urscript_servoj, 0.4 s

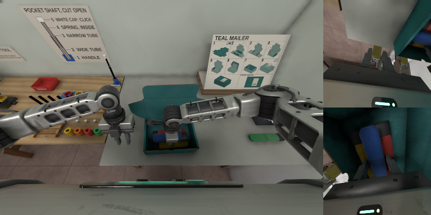R joints 63 22 -104 108 58 -77 -1, 300 -39 798, 0 0 -100, 100 6 0, 50. L joints 46 47 -71 123 77 -98 75, 254 156 878, -34 -2 -94, 5 -100 0, 28. Torso joints 463. Base. Head 0 55. Camera 112 0 1325, 57 0 -82, 0 -100 0
servoj([1.0911, 0.3890, -1.8081, 1.8917, 1.0054, -1.3461, -0.0116]) # right
rq_move(139) # right
servoj([0.8014, 0.8146, -1.2396, 2.1407, 1.3444, -1.7172, 1.3090]) # left
rq_move(189) # left
set_torso([0.463])
set_base([0.000, 0.000, 0.0000])
set_head([-0.0013, 0.9599])

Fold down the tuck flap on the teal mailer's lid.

servoj([1.1207, 0.4017, -1.7844, 1.9476, 1.0357, -1.3871, 0.0087]) # right
servoj([0.7950, 0.8183, -1.1748, 2.1346, 1.4551, -1.6904, 1.3668]) # left
rq_move(171) # left
set_head([-0.0032, 0.9581])
